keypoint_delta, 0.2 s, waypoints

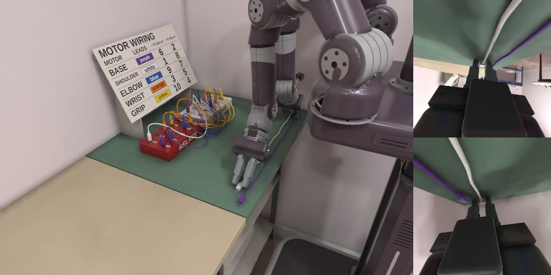R 329 546 1077, 35 70 63, -87 -1 50, 18. L 74 546 638, -36 71 -61, 87 1 -50, 16. Base. Camera 565, -2 53 85, 100 4 0

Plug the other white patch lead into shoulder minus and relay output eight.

R500502499484501510514501492 L500500500487501509515501493 B500500500
